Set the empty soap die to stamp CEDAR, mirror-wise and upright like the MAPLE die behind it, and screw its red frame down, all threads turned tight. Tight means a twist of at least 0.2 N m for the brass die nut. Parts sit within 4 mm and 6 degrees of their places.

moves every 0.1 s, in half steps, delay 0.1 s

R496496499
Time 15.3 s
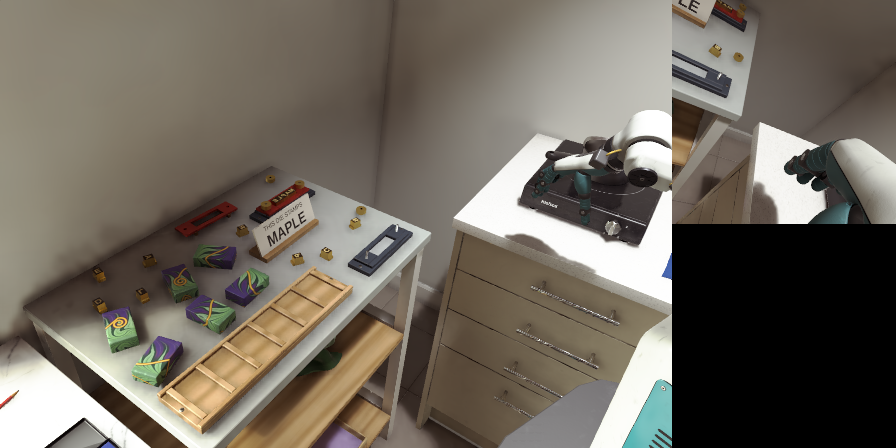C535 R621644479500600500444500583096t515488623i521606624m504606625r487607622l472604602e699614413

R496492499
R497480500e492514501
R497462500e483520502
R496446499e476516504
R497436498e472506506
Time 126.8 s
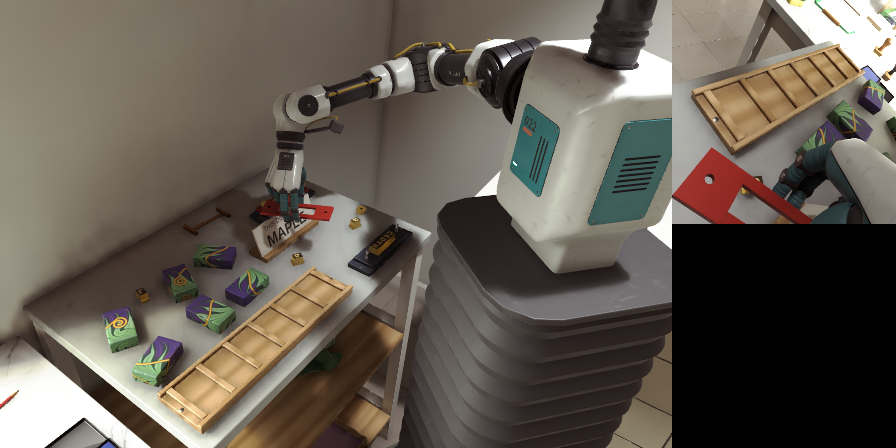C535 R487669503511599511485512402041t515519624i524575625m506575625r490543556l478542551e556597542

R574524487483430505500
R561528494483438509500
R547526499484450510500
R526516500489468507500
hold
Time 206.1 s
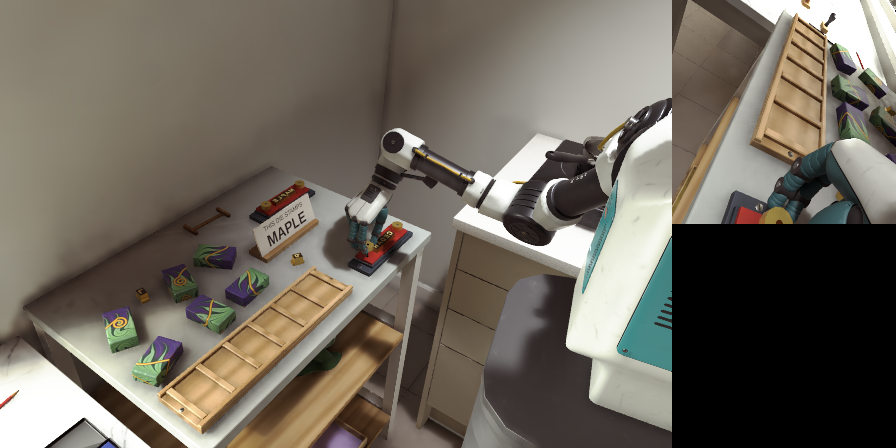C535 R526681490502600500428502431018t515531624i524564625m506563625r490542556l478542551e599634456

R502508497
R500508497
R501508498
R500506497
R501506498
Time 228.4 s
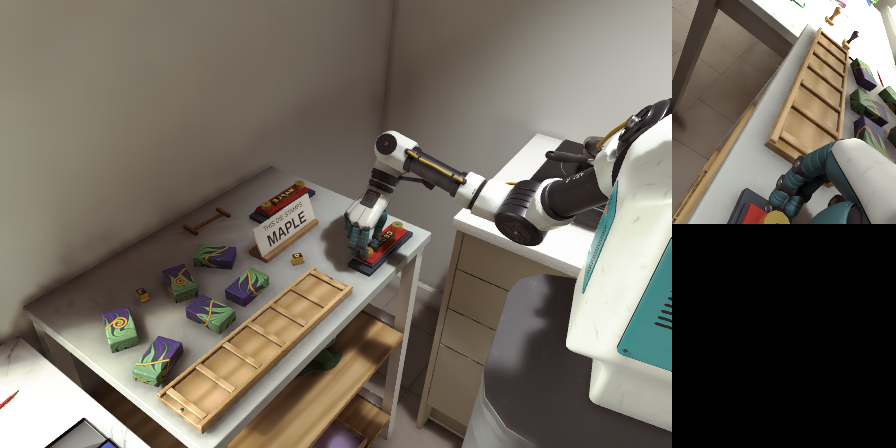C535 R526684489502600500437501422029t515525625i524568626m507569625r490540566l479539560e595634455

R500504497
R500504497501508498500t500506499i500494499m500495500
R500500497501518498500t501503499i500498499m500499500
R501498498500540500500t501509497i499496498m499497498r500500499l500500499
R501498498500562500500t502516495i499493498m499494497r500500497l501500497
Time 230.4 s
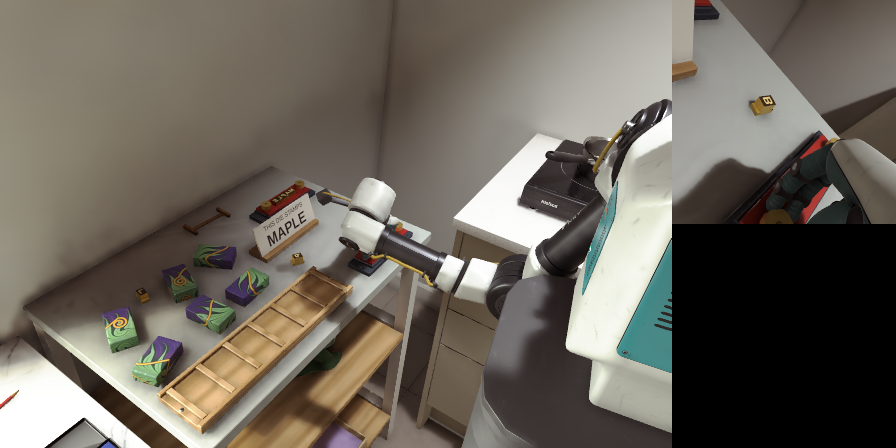C535 R526685489497600498539503592018t515531624i524563625m506564624r490542556l478542551e585650419

R504496498501604498500
R504496498501578498500
R504496498500544500500
hold
hold
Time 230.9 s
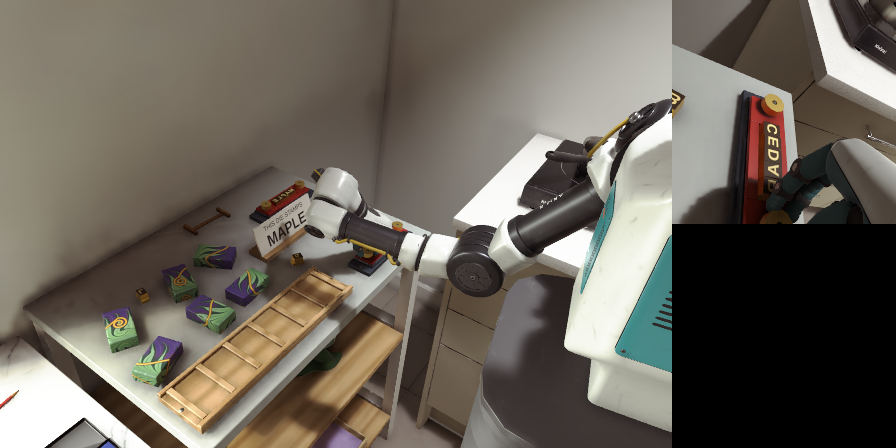C535 R526685489498600501588502548018t515530624i524562625m506564624r490543556l478542551e568640426

Ri498492498m500494498
R502492497t501508498i499496499m500497499
R502488497500494500500t499500500i500501500m500501500
R502486497500472500500t500498500i500502500m500502500
R501486498500442500500t500497500i500504500m500504500
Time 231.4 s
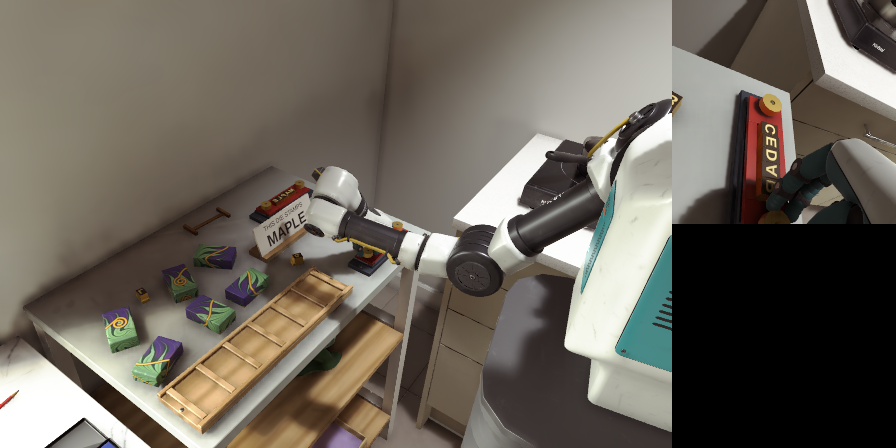C535 R526684489498600500587502549021t515528624i524564625m506565625r490543556l478542551e568640426

R501490498499406502500i500503500
R501494498500382500500m500501500
R501496498502368501500t500499500i500501500r500499502l500499501
R501496498502366501500t500499500i500501500m500500501r500498506l501498506
R501496498502366501500t500499500r500499504l500499504
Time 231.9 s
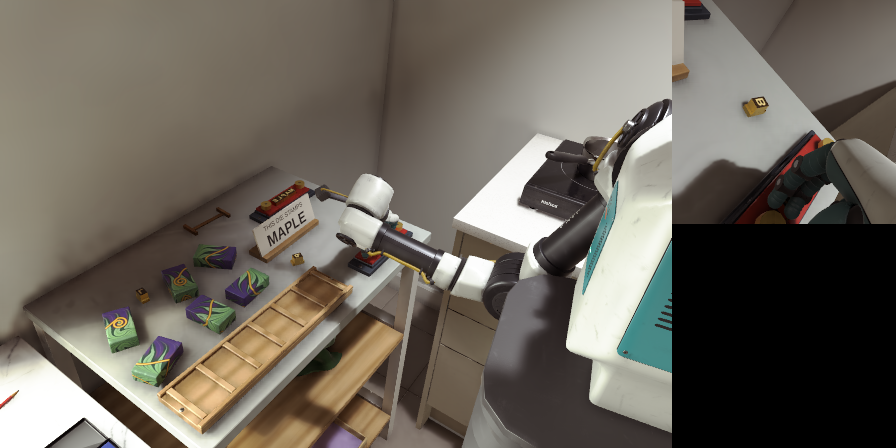C535 R526683489499600498522502598026t515526624i524567625m506568625r490542557l478541551e583649420

R500496500502366501500t500499500i499501500m500501500r500497504l500499503
R498496499500370503500r500498504l500500502
R497496498499372502500
R498496496499376502500
R498496496499378502500r500501502l500500502
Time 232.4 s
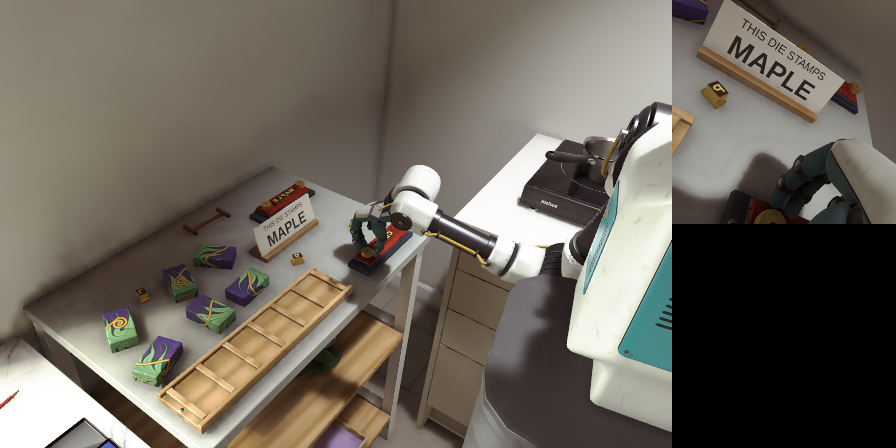C535 R526683489502600498425503566028t515525624i523568625m506569625r490539564l478540557e608651430

R500498497499380502500
R498496499499384502500
R498496499497386500500l501500501
R497496498497388500500
R497496498497390500500
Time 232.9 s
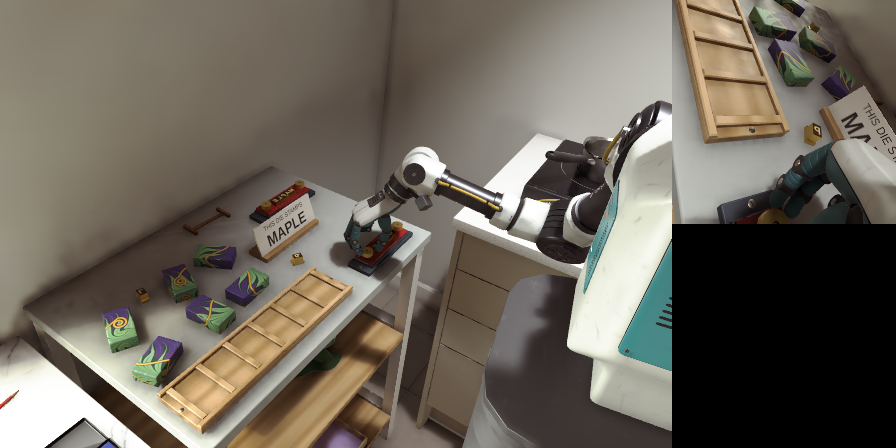C535 R526683489503600500403503477028t515525624i523568625m506569625r490540566l479540559e614640450

R498498496496402502500l500499501
R500498497499418502500
R500500497499448502500
hold
hold
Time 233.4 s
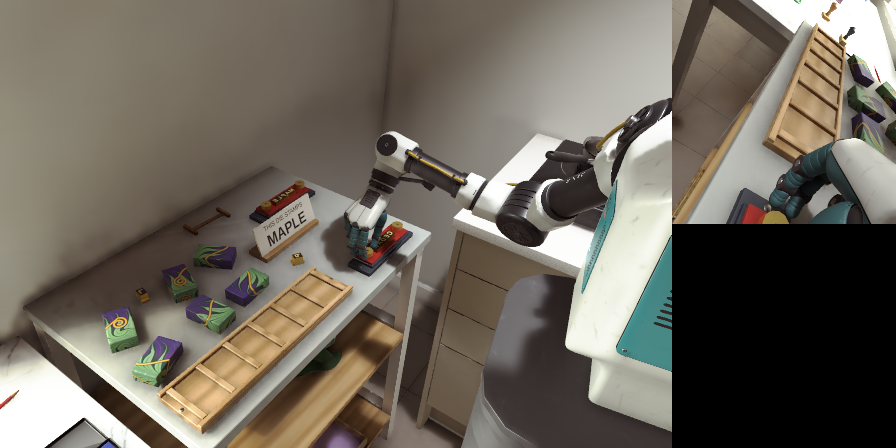C535 R526684489502600500437502423028t515525624i523568625m506569625r490540566l479539560e596634455

hold
hold
R500500497t500503500i500497500m500497500
R500504497t500505500i500495500m500496500
R501502496500508500500i500495500m500496500
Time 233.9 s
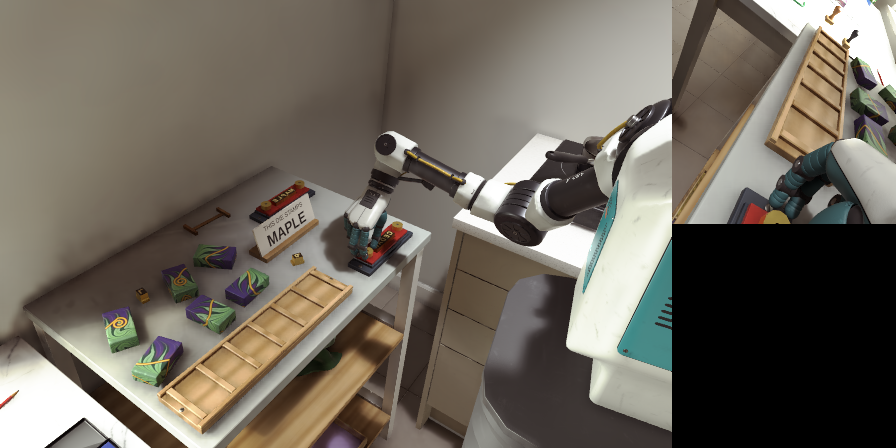C535 R526684489502600500437502422026t515526624i523567625m506567625r490540566l479539560e595634455

R501498496500518500500t500499500i500495500m500496500
R502498497500540500500t501504499i500499500m500499500
R501498498501562498500t502511497i500497498m500497498r500500498l500501498
R503498500501586498500t502518495i499495498m500495498r500500497l501500497
R501496498500602500500t501513497r500500497l501501497
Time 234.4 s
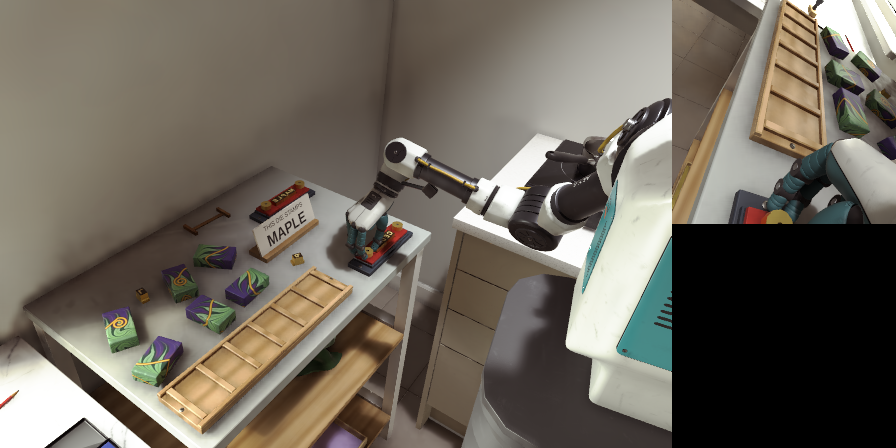C535 R526685489503600500417503444020t515529624i524563625m506565625r490540565l478539559e602636454

R500496497502610501500t501509498i499495499m500495498r500500497l501501497
R500496497502614501500t501509498r500500497
R500496497500616500500i499494498m500494497r500500497l500500498
R500496497500618500500t501512496i499494498m500493497r500500497l500500498
R500496500500620500500t502514496i499493498m500492497l500500498
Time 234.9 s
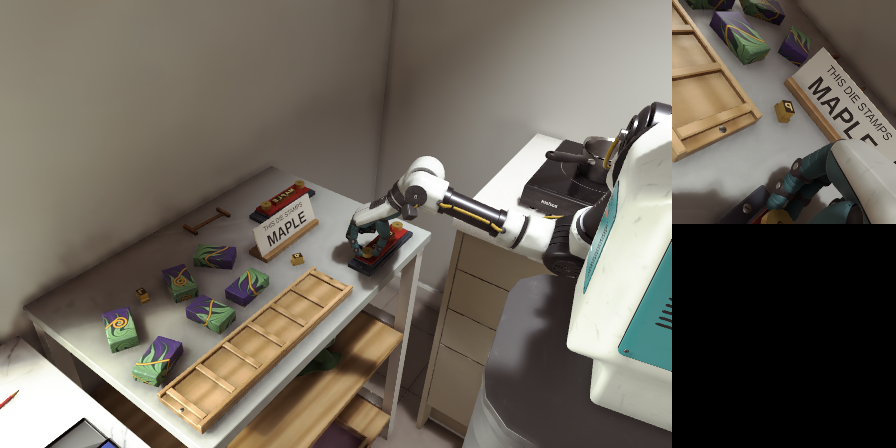C535 R526685489502600497405502531019t515530624i524563625m506565625r490540560l479540555e615644443

R500496500501622498500r500501497l500501498
R500496500501626498500l500501498
R501496498501630498500
R501496498501630498500r499501499l500501499
R501496498501632498500
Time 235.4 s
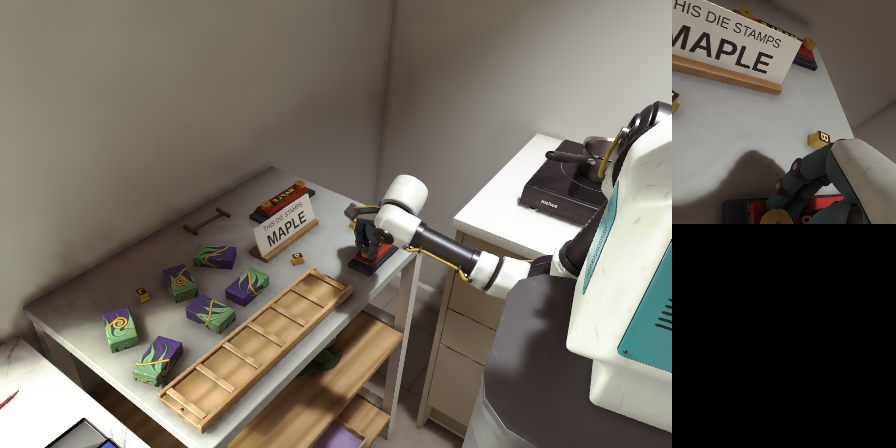C535 R526685489498600497476503597019t516530624i524563625m507565625r490541557l478541552e600652422

R503496500501630498500t500509497i499495498m499495498r500501499
R503496500501632498500r500502499
R501496498500626497500t500510497
R502494497500606497500i499496499
R504494495501576498500t501511497
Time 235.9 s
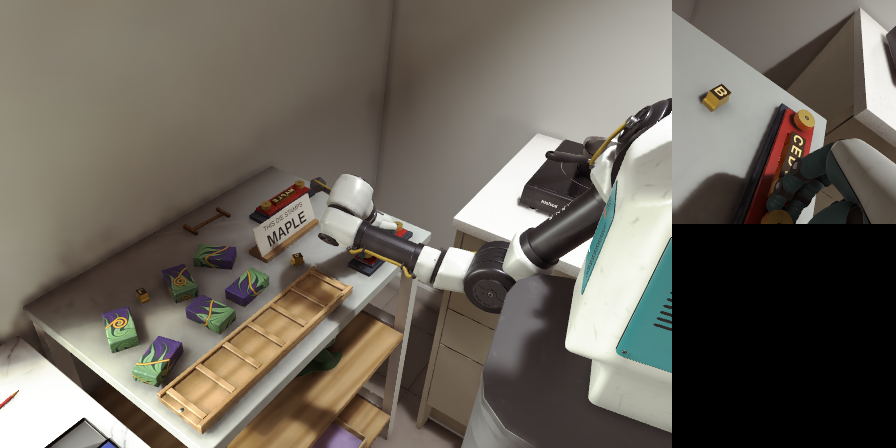C535 R526685489497600499572502569019t515530624i524563625m506564624r490543556l478542551e575645422

R505494497500542500500t501510497
R505494497500518500500t501511497
Rt501513497i499495499m500494498
Rt501515496i499494498
Rm500494498
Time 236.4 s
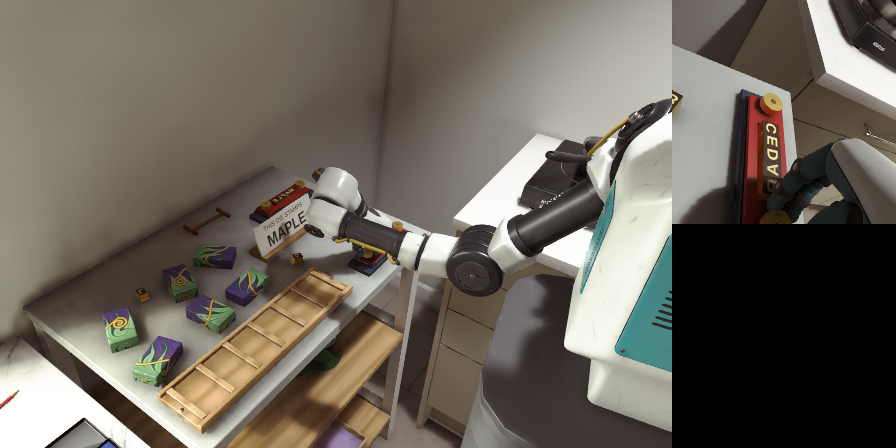C535 R526685489498600500588502548019t516529624i524563625m506564624r490543556l478542551e568640426

R502492497t500507498i499497499m500497499
R502488497t500499500i500501500m500501500
R502486497500482500500t500497500i500503500m500503500
R501484498502456501500t500497500i500503500m500503500
R501490498499420502500
R501494498499390502500i500502500r500499501l500499501
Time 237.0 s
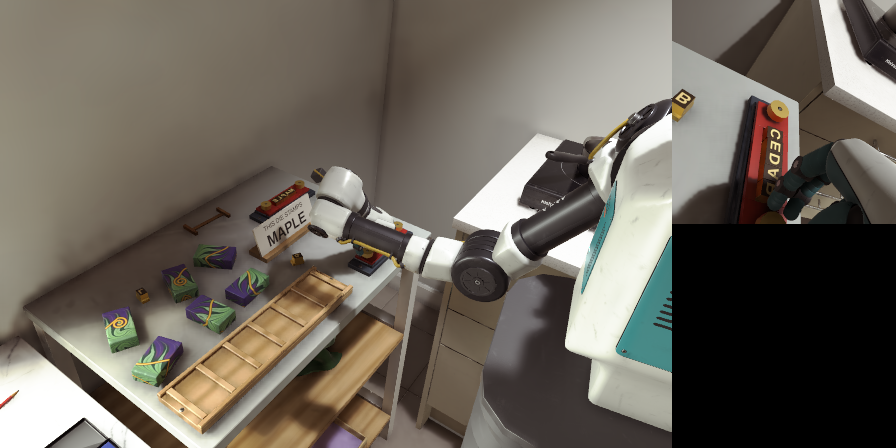C535 R526683489498600500579502562025t516526624i524566625m506567625r490543556l478542551e570641425

R501498498500372500500t499499500i500502500m500501500r500499502l500500503
R501496498502366501500m500501500r500498506l500499504
R501496498502364501500r500499504l501497504
R500496497502364501500i500501500m500501500r500499506l501498504
R500496497502368501500r500499505l501499503
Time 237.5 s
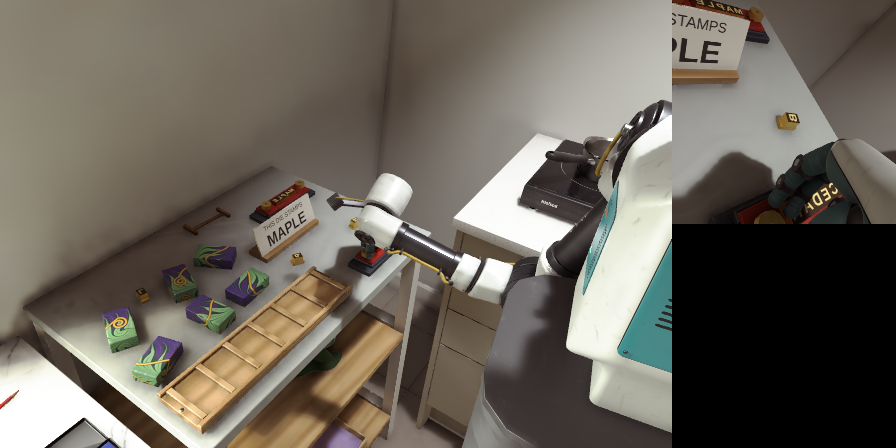C535 R526683489499600497487503599028t515525624i524568625m506568625r490541561l478539556e591651420

R498496499500372503500r500499503
R498496499499376502500r500500502l500500502
R498498496499376502500
R498498496499378502500
R498496496499380502500
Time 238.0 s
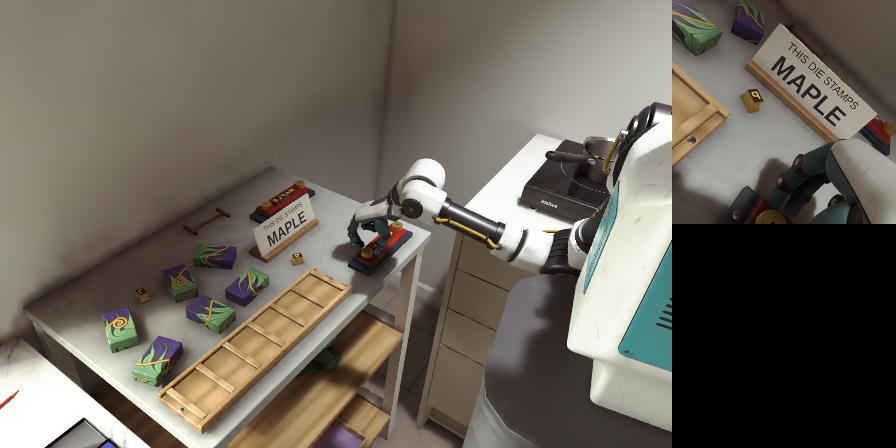C535 R526683489502600499408502540029t515525624i524569625m506569625r490540566l478539559e613648437

R498494499497384500500
R498496499497388500500
R498496499497388500500
R498498499497396500500
R498498496497412500500
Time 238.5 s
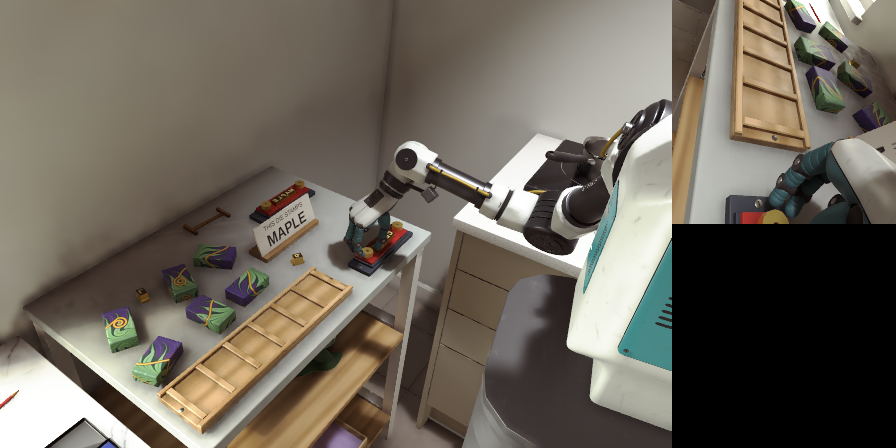C535 R526683489503600500413503450029t515525624i524569625m506569625r490540566l478539560e608638453

R498500496499436502500
R500498497500466500500
R501498498500488500500
hold
R502496497
